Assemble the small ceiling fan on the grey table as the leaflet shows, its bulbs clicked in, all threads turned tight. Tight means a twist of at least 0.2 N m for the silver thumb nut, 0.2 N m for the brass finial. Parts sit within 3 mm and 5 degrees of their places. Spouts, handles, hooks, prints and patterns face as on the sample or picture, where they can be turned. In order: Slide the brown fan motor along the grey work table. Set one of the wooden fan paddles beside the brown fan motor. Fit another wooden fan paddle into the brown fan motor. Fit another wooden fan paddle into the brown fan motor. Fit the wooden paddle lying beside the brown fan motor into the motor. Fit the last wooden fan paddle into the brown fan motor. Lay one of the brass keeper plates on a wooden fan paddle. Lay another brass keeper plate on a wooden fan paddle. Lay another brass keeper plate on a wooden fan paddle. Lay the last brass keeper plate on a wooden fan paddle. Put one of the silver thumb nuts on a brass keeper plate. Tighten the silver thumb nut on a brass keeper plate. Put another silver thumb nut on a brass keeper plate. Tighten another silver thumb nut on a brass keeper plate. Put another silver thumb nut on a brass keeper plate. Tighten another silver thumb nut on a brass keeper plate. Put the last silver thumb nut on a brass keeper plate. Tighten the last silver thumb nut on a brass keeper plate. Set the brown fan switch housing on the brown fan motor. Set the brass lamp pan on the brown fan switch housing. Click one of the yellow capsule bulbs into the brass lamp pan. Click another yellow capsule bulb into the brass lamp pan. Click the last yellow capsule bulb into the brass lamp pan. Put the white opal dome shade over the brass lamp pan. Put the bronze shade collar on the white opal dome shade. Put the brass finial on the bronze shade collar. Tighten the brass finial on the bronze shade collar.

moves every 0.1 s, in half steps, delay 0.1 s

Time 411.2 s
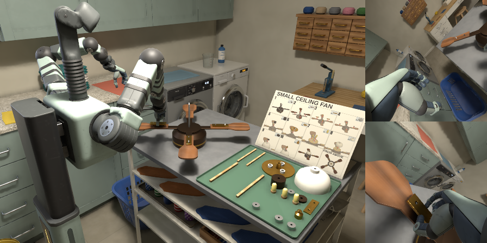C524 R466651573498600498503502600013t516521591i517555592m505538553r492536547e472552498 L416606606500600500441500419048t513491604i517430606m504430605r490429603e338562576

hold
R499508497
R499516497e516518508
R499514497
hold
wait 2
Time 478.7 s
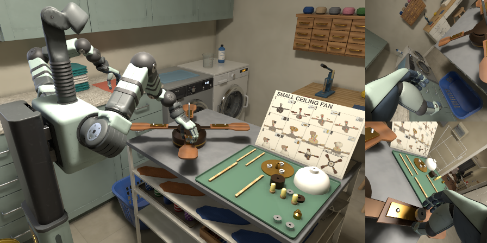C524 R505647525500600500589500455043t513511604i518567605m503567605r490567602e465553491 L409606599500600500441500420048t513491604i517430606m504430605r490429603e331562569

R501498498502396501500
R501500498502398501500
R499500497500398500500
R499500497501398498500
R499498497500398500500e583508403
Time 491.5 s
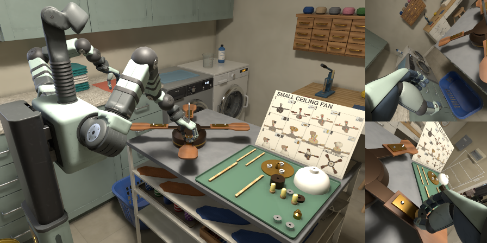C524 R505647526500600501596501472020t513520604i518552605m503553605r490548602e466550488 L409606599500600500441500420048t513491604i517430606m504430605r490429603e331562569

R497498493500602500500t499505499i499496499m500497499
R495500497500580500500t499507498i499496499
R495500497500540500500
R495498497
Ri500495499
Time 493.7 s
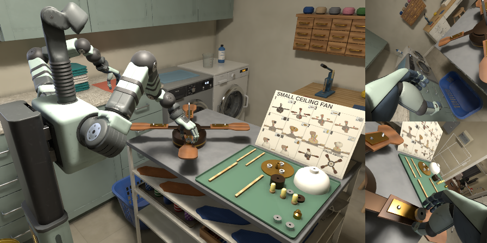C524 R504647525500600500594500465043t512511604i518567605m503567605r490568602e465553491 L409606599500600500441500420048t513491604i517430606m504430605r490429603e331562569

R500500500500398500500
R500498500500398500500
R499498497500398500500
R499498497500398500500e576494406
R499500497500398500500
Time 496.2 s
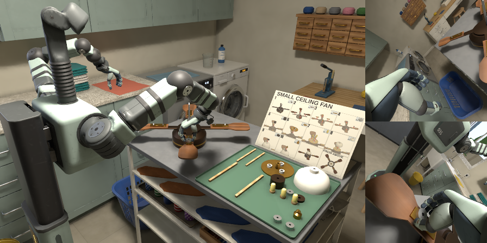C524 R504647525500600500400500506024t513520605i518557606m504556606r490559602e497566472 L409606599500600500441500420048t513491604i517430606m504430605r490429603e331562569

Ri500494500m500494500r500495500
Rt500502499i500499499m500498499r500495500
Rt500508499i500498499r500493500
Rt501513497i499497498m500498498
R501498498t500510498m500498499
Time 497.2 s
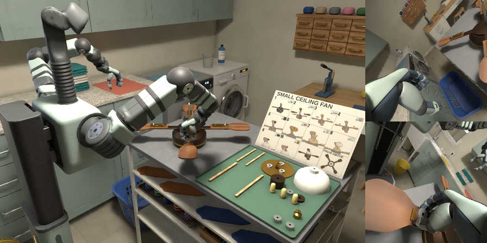C524 R504647526500600499413501550020t513521605i518554605m503554606r490548602e498561465 L409606599500600500441500420048t513491604i517430606m504430605r490429603e331562569

R498500499502604501500
R501500498500604500500
R501498498500604500500
R501498498501602498500
R501498498501602498500t501506498i499496499m500495498
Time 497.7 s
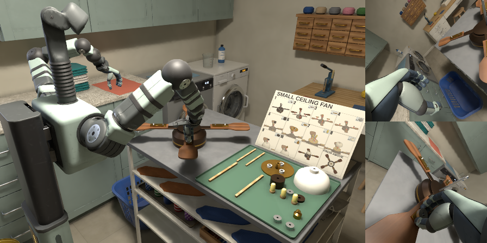C524 R503647526499600499490501599020t512522604i518554605m503555606r490548602e495552451 L409606599500600500441500419048t513491604i517430606m504430605r490429603e331562569

R502498497500604500500t501507498i499495499
R502498497500604500500m500494498
R502498497501602498500
R502498497501604498500i499493498
R503498495500604500500m501494498
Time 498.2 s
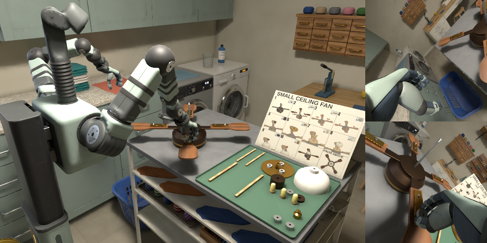C524 R504647526499600500573500568019t514523604i518554606m503555606r490548602e482544463 L409606599500600500441500419048t513491604i517430606m504430605r490429603e331562569

R502498494500604500500
R502498494500604500500
R502498494500604500500
R500498493499606502500
R500498493499604502500
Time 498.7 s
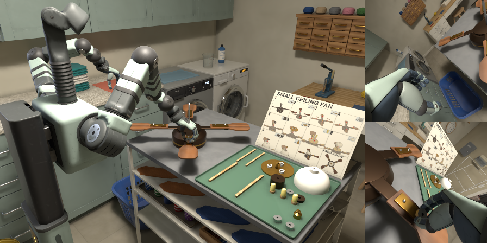C524 R505647526500600501598500482020t514521604i518553605m504554606r490548602e467548484 L409606599500600500441500420048t513491604i517430606m504430605r490429603e331562569

R497498493499604502500t498508498i500496499m500497498
R497498493499604502500
R496500495500582500500
R495500497500542500500
R495498497501512503500
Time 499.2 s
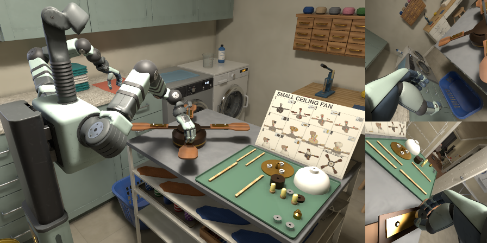C524 R505647525501600500553500415020t512520604i518552605m504553605r490548602e465562498 L409606599500600500441500420048t513491604i517430606m504430605r490429603e331562569

Ri500498499
Rt500510498i500497499m500497499
Rt500505500i500498500m500499500
Rt500499500i499500500m500499500
Ri499500500m500501500r500501500
R497500498i500501500
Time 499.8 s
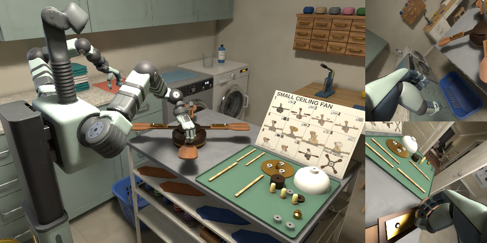C524 R505647525500600500551500414022t513519605i518553605m503554605r490548602e465563499 L409606599500600500441500420048t513491604i517430606m504430605r490429603e331562569

Rt500499500i500501500m500502500r500502500
Ri500501500r500502500
Rt500495500i500505500m500505500r500506500
Rt500496500i500509500m500506500r500509500
Rt500498500i500509499r500511500
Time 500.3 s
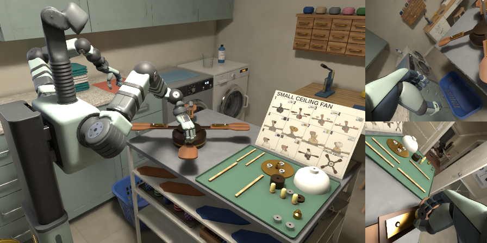C524 R505647525500600500552500414028t513517605i518557606m503557605r490552602e465564499 L409606599500600500441500419048t513491604i517430606m504430605r490429603e331562569

Ri500504500m500503500r500509500
Rt500501500
Ri500499500m500501500
R500500496500478500500t500498500i500502500m500504500r500504500
R500498496500438500500t500495500i500505500m500506500r500505500
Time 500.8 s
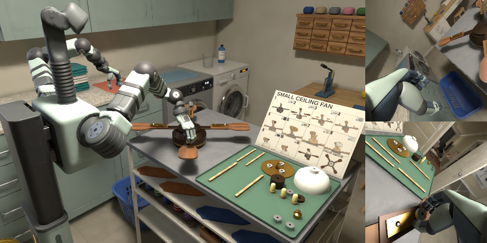C524 R505647525500600500553500415034t513516605i518563605m503562605r490563602e465564499 L409606599500600500441500420048t513491604i517430606m504430605r490429603e331562569

R500496496501408498500r500505500
R498498496501398498500
R497498498500398500500
R498498499500400500500
R500500500500398500500e532464438
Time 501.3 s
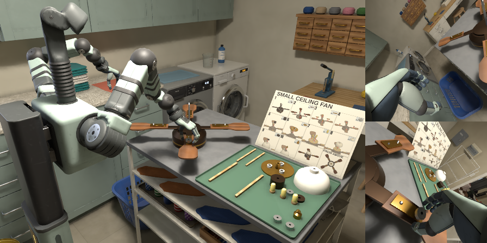C524 R504647525500600500598500483044t513511605i518568605m503568605r490568602e466550488 L409606599500600500441500420048t513491604i517430606m504430605r490429603e331562569

R500500500500398500500
R499500497500398500500
R500498496500398500500
R499498497500398500500
R499500497500396500500
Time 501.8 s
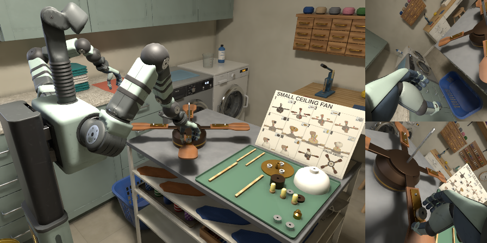C524 R504647525499600499573501568044t513511605i518568605m503568605r490568602e478543468 L409606599500600500441500420048t513491604i517430606m504430605r490429603e331562569

R499500497501396498500
R499500497501396498500
R499500497500396500500
R499500497500396500500
R498498499500396500500t500505500i500497500m500496500r500497500
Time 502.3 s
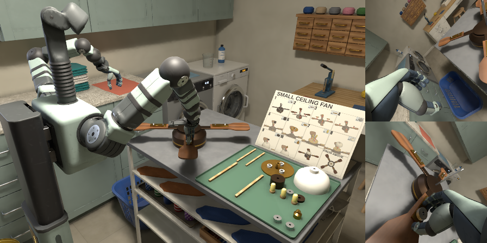C524 R504647525500600499488500599044t513511605i518568605m503568605r490568602e494550451 L409606599500600500441500419048t513491604i517430606m504430605r490429603e331562569

R498498499500396500500i500495500m500495500r500495500
R499500497500396500500t500505500i500495500m500495500
R498500496500396500500t500504500i500498500m500499500r500497500
R498498496498398499500t500501500i500499500m500499500
R498498496498398499500i500499500
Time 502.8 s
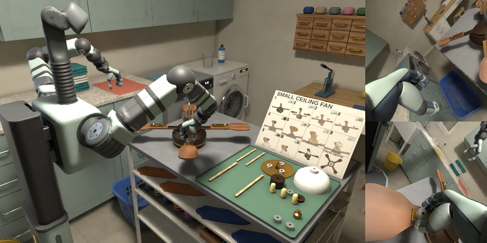C524 R504647526500600500413500549034t513517605i518563605m503563605r490563602e498560461 L409606599500600500441500420048t513491604i517430606m504430605r490429603e331562569

R498500496498420499500
R498500496500458500500
hold
hold
Rt500503500i500496500m500497500r500497500
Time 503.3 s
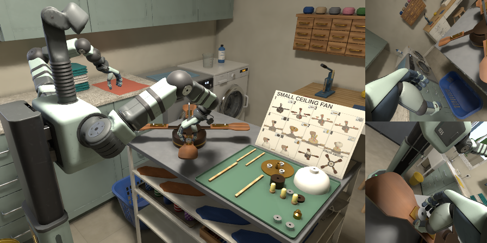C524 R504647526500600500400500505033t513517605i518562605m503562605r490563602e497566473 L409606599500600500441500420048t513491604i517430606m504430605r490429603e331562569

Rt500505500i500495500m500495500r500495500
Ri500494500m500495500
Rt500505500i500494500m500495500r500495500
Rt499500500i500494500m500495500r500495500
Rt500499500i500494500m500495500r500495500
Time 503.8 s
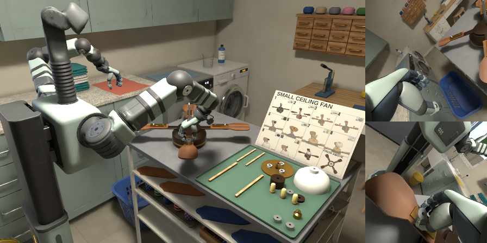C524 R504647526500600500400500505023t513520605i518555606m503556605r490557602e497566473 L409606599500600500441500420048t513491604i517430606m504430605r490429603e331562569

Ri500499500m500495500r500495500
Rt500505499i500497499m500500499r500494500
Rt500510498i499496498m500500499r500495500
Rt500511498i499495498
R499498497500522500500t500509498m500498499
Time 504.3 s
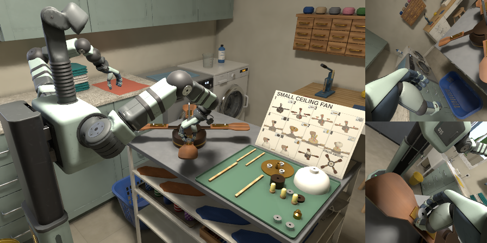C524 R504647525500600500400500505021t513521605i518554606m503554605r490549602e497566473 L409606599500600500441500420048t513491604i517430606m504430605r490429603e331562569

R498498499500562500500t500506499i500495499
R498498499502592501500e512466432
R499498497502602501500
R499500497500604500500
R500500500500602500500
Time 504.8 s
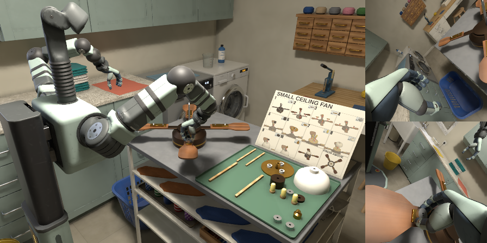C524 R504647525500600499425500566020t512522604i518554606m503555605r490548602e498559461 L409606599500600500441500420048t513491604i517430606m504430605r490429603e331562569

R500500500501602498500t501507499
R501500498503604499500t502507498m500497499
R501498498502604501500i499495498
R502498497500604500500t502507498m500496499
R501498498500604500500i499493498e457470542
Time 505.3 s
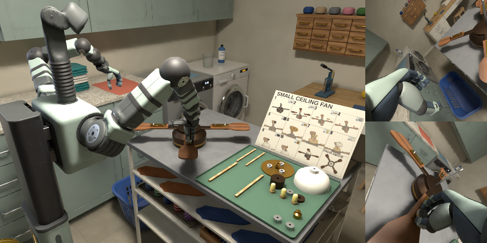C524 R504647526499600500508501600020t512523604i518554606m503556605r490548602e494550451 L409606599500600500441500419048t513491604i517430606m504430605r490429603e331562570

R502498497501602498500
R502498497501602498500i500492498
R502498497500602500500t500506499
R502498497500602500500
R502498497500606500500
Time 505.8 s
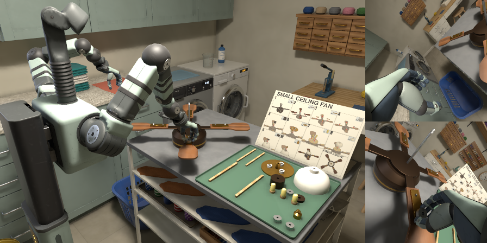C524 R504647526499600500584501554020t514523604i518554606m503555605r490548602e479543468 L409606599500600500441500419048t513491604i517430606m504430605r490429603e331562569

R502498494500604500500
R502498494500604500500
R502498494500604500500
R500498493500604500500t499509498i499494498
R499498494500604500500
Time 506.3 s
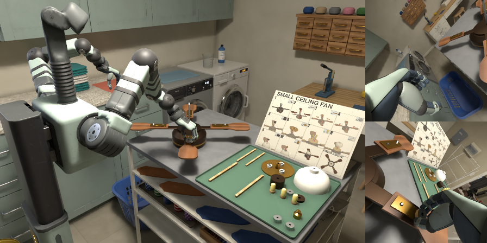C524 R505647526500600500593500464020t513521605i518553605m503554605r490548602e467550488 L409606599500600500441500420048t513491604i517430606m504430605r490429603e331562569

R499498494500604500500
R498498496502582501500
R498498496502542501500
hold
R496498495
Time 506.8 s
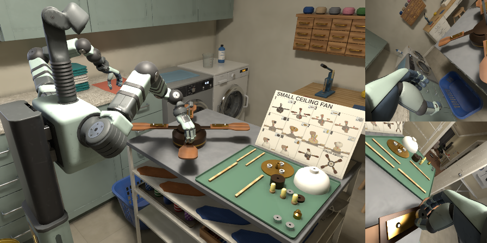C524 R505647525501600500552500414020t511521605i518552605m503554605r490548602e465563499 L410606599500600500441500420048t513491604i517430606m504430605r490429603e331562569

hold
Rt501505499i500498500m500499500
Rt499500500i500499500m500499500
Rt500499500i500501500m500501500r500501500
hold
Rt500499500i500501500m500502500r500502500
